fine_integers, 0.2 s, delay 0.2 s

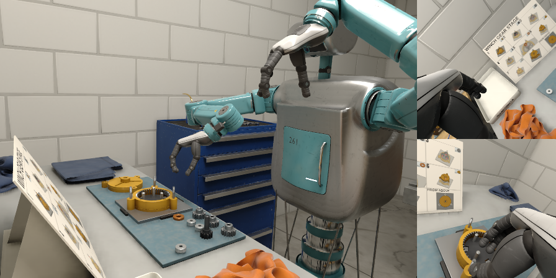R 507 -148 952, 34 15 -93, 64 -76 10, 28, tips 15 25 124, 21 68 125, 4 68 125. L 446 220 1212, 0 0 -100, -100 0 0, 96, tips 15 12 123, 21 -106 124, 4 -106 125. Base. Camera 903 709 1226, -49 -85 -18, -87 49 4
50679,-14776,95198,-28679,-10685,-5822,2794,1521,2495,12447,2122,6766,12493,391,6813,12543,44610,21951,121224,22205,-22217,2,9600,1518,1200,12309,2118,-10567,12423,410,-10621,12529,0,0,0

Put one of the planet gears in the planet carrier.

48155,-10631,94282,-27365,-14696,-3153,2839,1518,2483,12466,2120,6842,12470,391,6814,12559,44583,21946,121250,22201,-22218,7,9600,1518,1200,12309,2118,-10567,12423,410,-10621,12529,-6,-7,0
